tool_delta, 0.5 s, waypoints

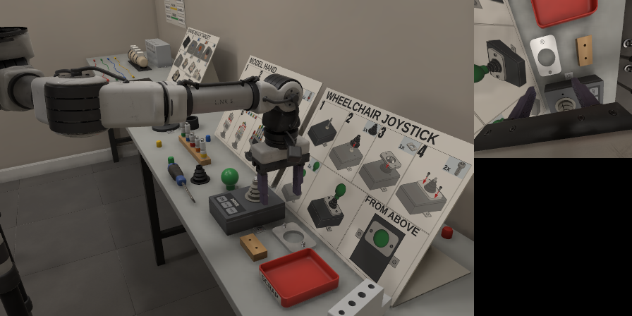R 76 447 749, 0 100 1, -91 1 -42, 71. Base. Camera 541, -2 43 90, 100 4 0

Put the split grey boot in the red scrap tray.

R415514484499499499493 B500500500
